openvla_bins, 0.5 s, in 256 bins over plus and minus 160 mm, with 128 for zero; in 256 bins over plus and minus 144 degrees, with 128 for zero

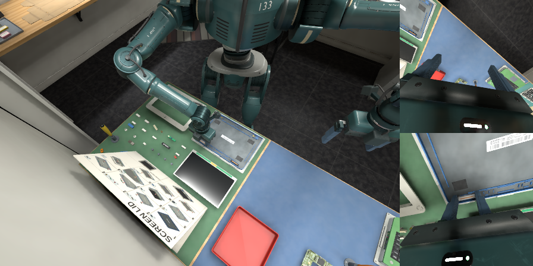R 14 36 866, 5 47 88, 80 51 -32, 39. L 433 29 542, 4 47 88, 97 18 -15, 110. Base. Camera 802, -4 -47 -88

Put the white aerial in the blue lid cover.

128 124 122 128 128 128 126 128 128 128 128 128 128 255 128 128 128
